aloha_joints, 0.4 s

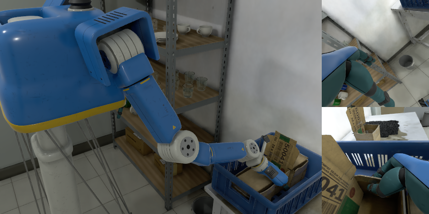R joints 14 25 -10 60 -19 -44 138, 625 -448 2, 71 11 -70, -4 -98 -19, 0, tips 15 37 124, 21 50 125, 4 53 124. L joints -44 12 -29 143 -17 -64 18, 268 148 131, 0 0 -100, -100 0 0, 96, tips 15 12 123, 21 -106 124, 4 -106 125. Torso joints 766. Base. Camera -234 -914 771, 47 75 -46, 84 -53 0
[-0.763, 0.209, -0.498, 2.503, -0.299, -1.113, 0.306, 1.00, 0.015, 0.012, 0.123, 0.021, -0.106, 0.124, 0.004, -0.106, 0.125, 0.252, 0.428, -0.176, 1.039, -0.324, -0.759, 2.408, 0.00, 0.015, 0.037, 0.124, 0.021, 0.050, 0.125, 0.004, 0.053, 0.124, 0.766, 0.000, 0.000, 0.000]

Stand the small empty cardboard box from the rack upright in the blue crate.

[-0.763, 0.209, -0.498, 2.503, -0.299, -1.113, 0.306, 1.00, 0.015, 0.012, 0.123, 0.021, -0.106, 0.124, 0.004, -0.106, 0.125, 0.252, 0.428, -0.177, 1.040, -0.323, -0.760, 2.408, 0.25, 0.015, 0.024, 0.124, 0.021, 0.066, 0.125, 0.004, 0.066, 0.124, 0.766, 0.000, 0.000, 0.000]
